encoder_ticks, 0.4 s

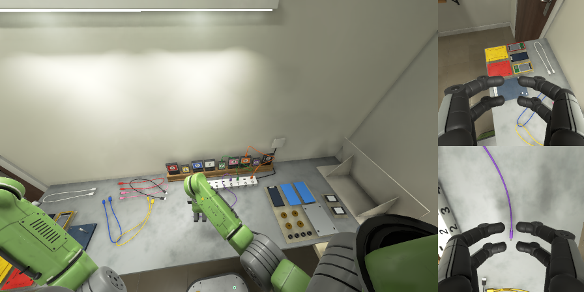R joints -34 -18 68 50 137 124 -2, 420 28 66, 0 0 -100, -99 14 0, 16, tips 18 -16 131, 18 16 131, -18 16 131, -18 -15 131. L joints 44 -23 80 79 118 124 -112, 362 589 329, 17 62 -77, 96 -27 0, 20, tips 19 18 131, 18 -18 131, -18 -18 130, -18 18 130. Torso joints 807. Base. Camera 113 -11 808, 71 -11 -69, -15 -99 0
1666,1844,2817,2617,3601,3461,2025,16,18,-16,131,18,16,131,-18,16,131,-18,-15,131,2554,1789,2961,2941,3389,3453,770,20,19,18,131,18,-18,131,-18,-18,130,-18,18,130,807,0,0,2048

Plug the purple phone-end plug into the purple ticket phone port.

1658,1871,2736,2624,3646,3382,2111,16,18,-16,131,18,16,131,-18,16,131,-18,-15,131,2554,1789,2961,2941,3389,3453,770,20,19,18,131,18,-19,131,-18,-18,130,-18,19,131,807,0,0,2048
